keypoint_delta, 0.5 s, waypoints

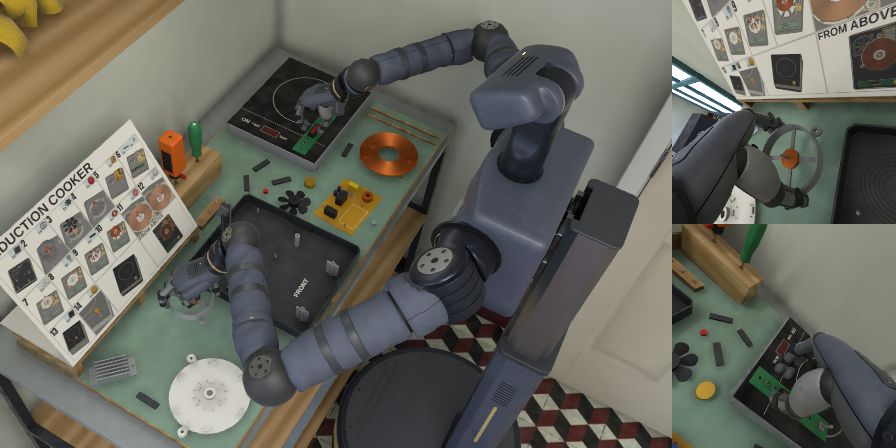R 50 1291 1303, 0 100 0, -93 0 37, 24, tips 15 27 125, 23 67 125, 7 67 126, -10 40 66, -22 39 59. L -194 1351 835, -1 100 0, 97 1 25, 89, tips 15 3 124, 24 -102 125, 6 -101 125, -10 -42 57, -22 -41 52. Base. Camera 2253, 7 79 61, 100 -8 0

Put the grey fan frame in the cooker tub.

R500501501497499500506500498t500501500i500500500m500501499r500499499l500500500 L544495590490499480514501520t500479501i499510502m500509500r500500500l500499499 B500500500
